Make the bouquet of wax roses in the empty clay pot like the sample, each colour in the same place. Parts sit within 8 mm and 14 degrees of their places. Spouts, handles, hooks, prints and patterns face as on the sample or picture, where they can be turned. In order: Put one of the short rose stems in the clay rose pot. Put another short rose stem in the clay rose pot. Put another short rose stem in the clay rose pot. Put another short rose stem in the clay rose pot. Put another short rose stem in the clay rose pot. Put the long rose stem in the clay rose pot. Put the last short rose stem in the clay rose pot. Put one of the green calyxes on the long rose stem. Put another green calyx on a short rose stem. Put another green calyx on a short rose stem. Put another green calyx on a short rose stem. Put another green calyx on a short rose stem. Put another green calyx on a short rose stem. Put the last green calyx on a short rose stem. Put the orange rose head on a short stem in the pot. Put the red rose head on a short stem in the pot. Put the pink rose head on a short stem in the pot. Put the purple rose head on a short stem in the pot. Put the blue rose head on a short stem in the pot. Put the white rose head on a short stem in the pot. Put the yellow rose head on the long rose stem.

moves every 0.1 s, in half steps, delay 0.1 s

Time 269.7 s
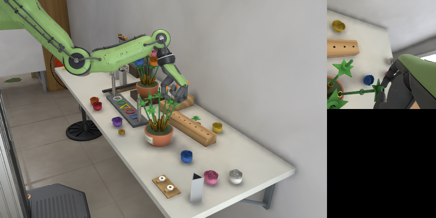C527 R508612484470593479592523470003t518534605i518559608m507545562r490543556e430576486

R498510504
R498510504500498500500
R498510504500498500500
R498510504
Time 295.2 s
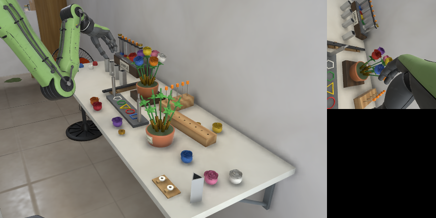C527 R440585548548588496528489595060t515509624i524584625m506585625r490540566e409595472

B458499519
B465499515
R501502502 B474499512
R502502503 B482499508
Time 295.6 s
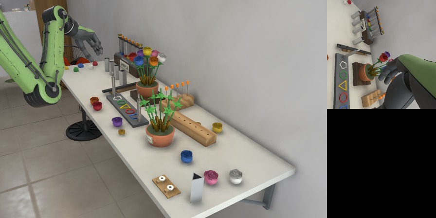C527 R429585538548588499522489597060t515509624i524584625m506585625r490540566e402595462

B491499503
hold
hold
hold
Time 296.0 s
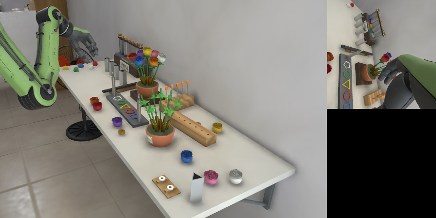C527 R428585536548588499522489597060t515509624i524584625m506585625r490540566e402595460

hold
hold
hold
hold
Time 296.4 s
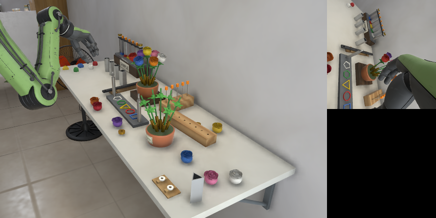C527 R428586536548588499522489597060t515509624i524584625m506585625r490540566e402595460

R501502504 B500500500
R504514518501502504500
R506532533501504512500
R501554553501506517500
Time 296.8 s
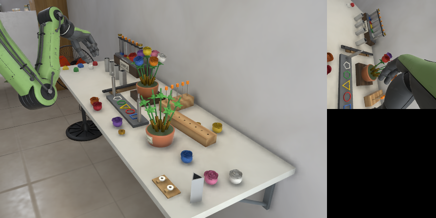C527 R428588539546589499523489597060t515509624i524584625m506585625r490540566e400595462

R493572566500506523500
R488582573500506526500
R485586575500506526500
R484590574500506523500
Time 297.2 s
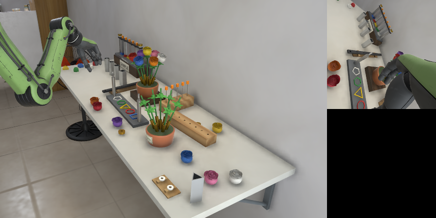C527 R427601551532595497528493596060t515509624i524584625m506585625r490540566e394596469

R484590574503508523500
R485590575504510522500
R484590574504510522500
R482584568505510519500
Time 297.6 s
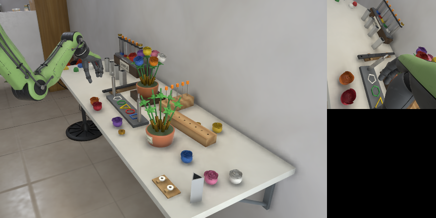C527 R423621567515599496535499594060t515509624i524584625m506585625r490540566e388595479

R481572558505510516500
R486554541507510512500
R489536529506508508500
R495520514504504505500
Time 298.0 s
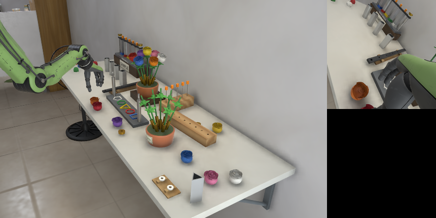C527 R418637579502600498541501591060t515509624i524584625m506585625r490540566e385592488

hold
hold
R500498500
R498500501
R495512509500496500500
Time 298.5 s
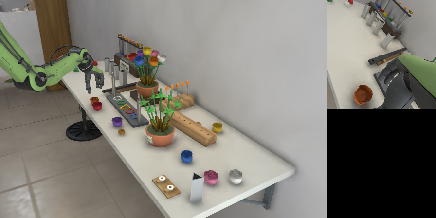C527 R418639581500600500543500590060t515509624i524584625m506585625r490540566e385592489

R491526517500494500500
R489540521500494500500
R490550520500494500500
R495548514
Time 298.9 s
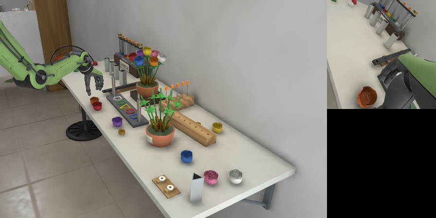C527 R416646584500600499540501592060t515509624i524584625m506585625r490540566e384590493

R498542504
R498534501
R499528498t500503500i500497500m500497500
R500522500t500507500r500500499
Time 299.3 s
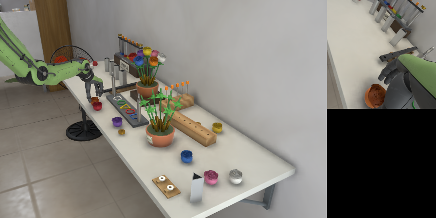C527 R415654586500600500539500592060t515509624i524584625m506585625r490540566e384588496

R500518500t500503500r500500499
Rt500509499i500495499m500496499
Rt500498500i500499500m500499500r500500501
Rt500498500r500500501
